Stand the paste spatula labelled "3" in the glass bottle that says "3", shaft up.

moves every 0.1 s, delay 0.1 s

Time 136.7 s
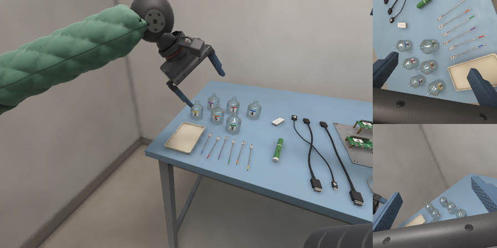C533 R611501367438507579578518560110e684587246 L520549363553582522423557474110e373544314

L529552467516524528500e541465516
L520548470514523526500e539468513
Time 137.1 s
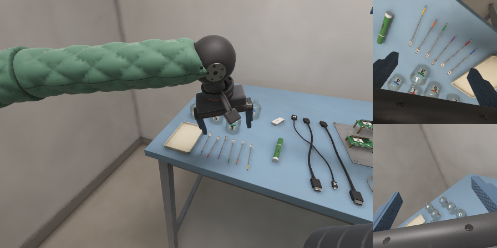C533 R610500367438507579578518560110e683587247 L531571350526592529404522516110e390528321

L503525485508513515500e525484506
L501517489505509511500
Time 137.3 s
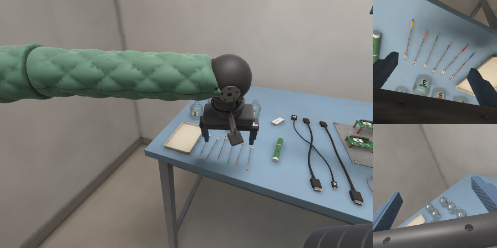C533 R610500367438507579578518560110e683587247 L533578347518593533404508528110e396523322

L500508494502505506500
hold
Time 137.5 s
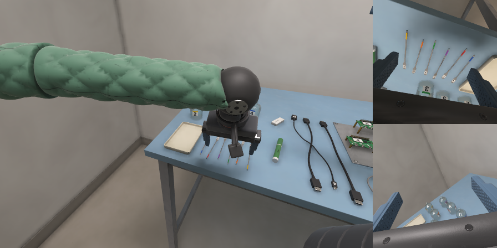C533 R610501367438507579578518560110e683587247 L533581345513593535406501534110e399520323

L499499498
hold
